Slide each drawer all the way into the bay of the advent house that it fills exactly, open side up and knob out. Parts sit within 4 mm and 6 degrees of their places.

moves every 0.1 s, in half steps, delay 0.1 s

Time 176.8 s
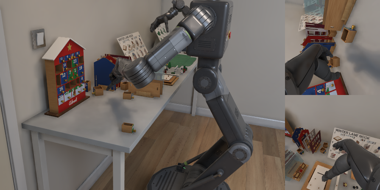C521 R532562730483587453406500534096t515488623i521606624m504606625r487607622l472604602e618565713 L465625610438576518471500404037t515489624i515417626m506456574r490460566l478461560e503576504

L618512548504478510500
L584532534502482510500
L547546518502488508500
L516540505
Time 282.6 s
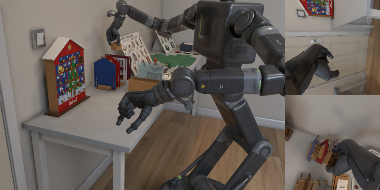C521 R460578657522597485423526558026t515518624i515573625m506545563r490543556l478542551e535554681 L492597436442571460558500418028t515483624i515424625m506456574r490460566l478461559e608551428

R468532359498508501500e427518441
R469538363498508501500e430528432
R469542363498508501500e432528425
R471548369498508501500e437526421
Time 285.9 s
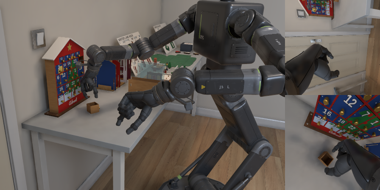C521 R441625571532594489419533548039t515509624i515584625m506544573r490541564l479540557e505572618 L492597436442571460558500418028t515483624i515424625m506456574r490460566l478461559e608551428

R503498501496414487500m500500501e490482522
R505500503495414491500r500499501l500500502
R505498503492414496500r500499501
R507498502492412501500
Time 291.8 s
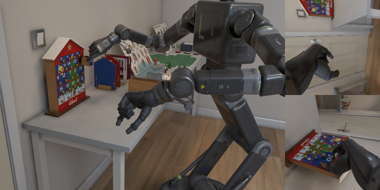C521 R436586605424563519476500403024t515519624i514572625m506545563r490542556l478542551e533574668 L492597436442571460558500418028t515483624i515424625m506456574r490460566l478461559e608551428

R490500503502498499500
R483502505503496497500
R482502508
R486504509501500497500
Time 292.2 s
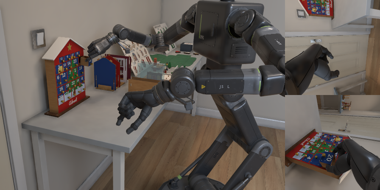C521 R434586606425563519477502403024t515519624i514572625m506545563r490542556l478542551e532573667 L492597436442571460558500418028t515483624i515424625m506456574r490460566l478461559e608551428

R477496507496512489500
R465490503494520481500
R471490501495516483500
hold
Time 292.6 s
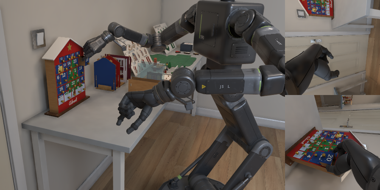C521 R428586607433571524468502405024t515519624i514572625m506545563r490542556l478542551e525572662 L492597436442571460558500418028t515483624i515424625m506456574r490460566l478461559e608551428

hold
hold
Rt501525494r500501500
R497500503t500513498i502487498
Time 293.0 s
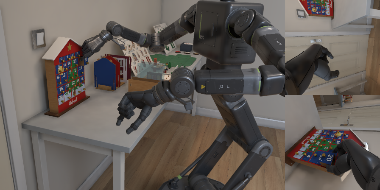C521 R428586607434571524468502405024t515519624i514572625m506545563r490542556l478542551e525572662 L492597436442571460558500418028t515483624i515424625m506456574r490460566l478461559e608551428

R489500506t501500500i500499500r500499500
R485498507t500499500i500501500r500499500
Rt500499500i500501500
Rt500499500i500502500
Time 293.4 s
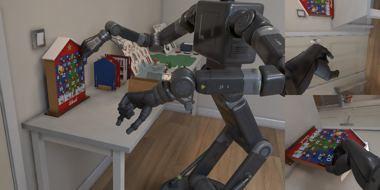C521 R426586608434571524468502405027t515517625i514574626m506545563r490542556l478542551e524572661 L492597436442571460558500418028t515483624i515424625m506456574r490460566l478461559e608551428

Rt500498500i500502500
R508500498t500495500i500506500m500499504r500500503l500498503
R519502494t500496500i501505500m500500506r500499503l500499503
R539510498t500499500m500500506r500499507l501498505
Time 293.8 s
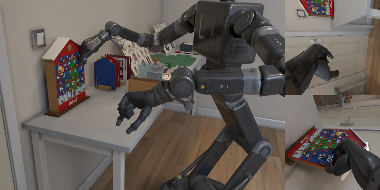C521 R427586607434571524468502405034t515513625i514579626m506544566r490541558l478541553e525572662 L492597436442571460558500418028t515483624i515424625m506456574r490460566l478461559e608551428

R564520509m500500506l500500503
R564524522m500499505l500500503
R537518532m500499504r500500502l500500502
R500508534r500500502
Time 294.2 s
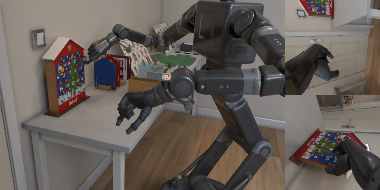C521 R437590609434571524468502405033t515514625i515580626m506544573r490541563l478540557e532573668 L492597436442571460558501418028t515483624i515424625m506456574r490460566l478461559e608551428

R469502527r500500502l500500501
R459500517l500500501
R469500510
R483498507
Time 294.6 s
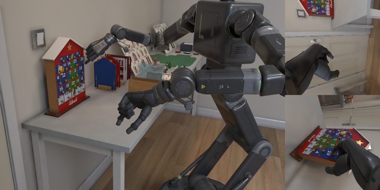C521 R432591614434571523468502405033t515514625i515580626m506543574r490541566l478540558e532571669 L492597436442571460558500418028t515483624i515424625m506456574r490460566l478461559e608551428

R491496505l501499501
R511486503501494502500
R543470497499482503500
R562454503499470503500i500498500
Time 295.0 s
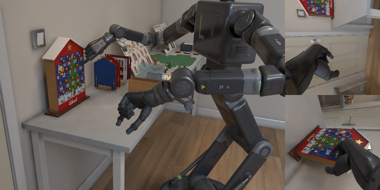C521 R434588614432571520473502404033t515514625i515581626m506543574r490541566l479539559e533569672 L492597436442571460558500418028t515483624i515424625m506456574r490460566l478461559e608551428

R560442519496464501500i500499500
R541450523498470501500
R519472513
R505492503
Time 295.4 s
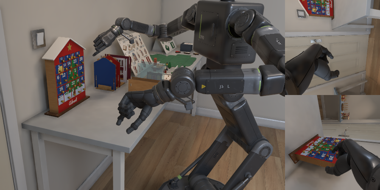C521 R442580617429570506492500400033t515514625i515580626m506543574r490541566l479539559e538560680 L492596436442571460558500418028t515483624i515424625m506456574r490460566l478461559e608551428

hold
hold
hold
hold
R520494490
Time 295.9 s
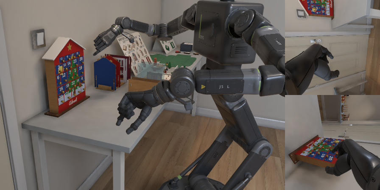C521 R442580617429571506492500400033t515514625i515580626m506543574r490541566l479539559e538559681 L492597436442571460558500418028t515483624i515424625m506456574r490460566l478461559e608551428

R543494476
R573500458e531494518
R594508447e535498518
R601498443e533498517
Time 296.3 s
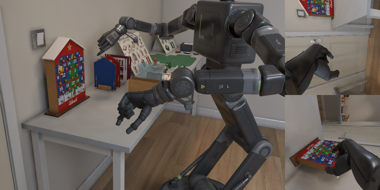C521 R450579612429570506492500400033t515514625i515580626m506543574r490541566l479539559e541557683 L492597436442571460558500418028t515483624i515424625m506456574r490460566l478461559e608551428

R594484447e519498509
R562472464
R526472483
R503480497
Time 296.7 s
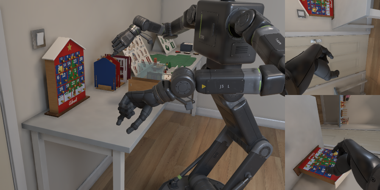C521 R469576602429570506492500400033t515514625i515580626m506543574r490541566l479539559e545557685 L492596436442571460558501418028t515483624i515424625m506456574r490460566l478461559e608551428

hold
hold
hold
hold
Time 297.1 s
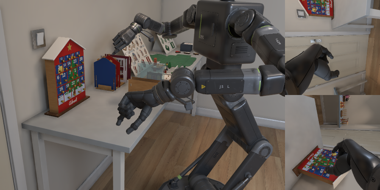C521 R469575602429570506492500400033t515514625i515580626m506543574r490541566l479539559e545556685 L492597436442571460558500418028t515483624i515424625m506456574r490460566l478461559e608551428

hold
hold
R498500501
hold
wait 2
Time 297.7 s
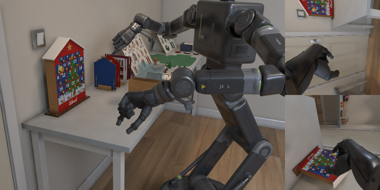C521 R469575602429570506492500400033t515514625i515580626m506543574r490541566l479539559e545556685 L492597436442571460558500418028t515483624i515424625m506456574r490460566l478461559e608551428

hold
hold
hold
hold
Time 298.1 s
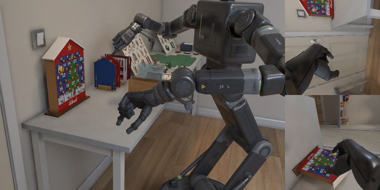C521 R469575602429570506492500400033t515514625i515580626m506543574r490541566l479539559e545556685 L492597436442571460558500418028t515483624i515424625m506456574r490460566l478461559e608551428

hold
hold
hold
hold
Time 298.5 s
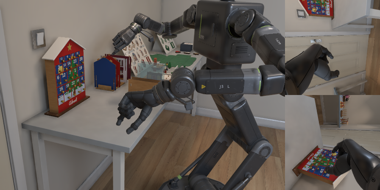C521 R469575602429570506492500400033t515514625i515580626m506543574r490541566l479539559e545556685 L492597436442571460558500418028t515483624i515424625m506456574r490460566l478461559e608551428

done
